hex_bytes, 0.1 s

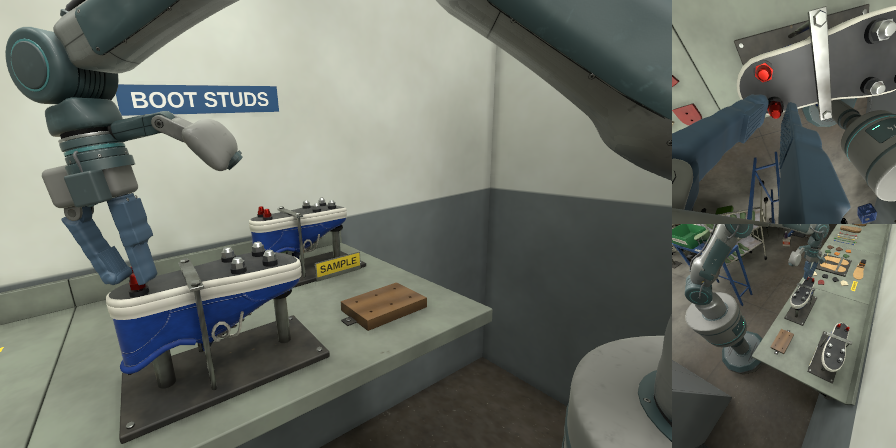R -263 153 414, 14 99 0, 99 -14 0, 21. Camera 353, -2 25 97, 100 7 0

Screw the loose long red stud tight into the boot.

8067F581F80282B688C58
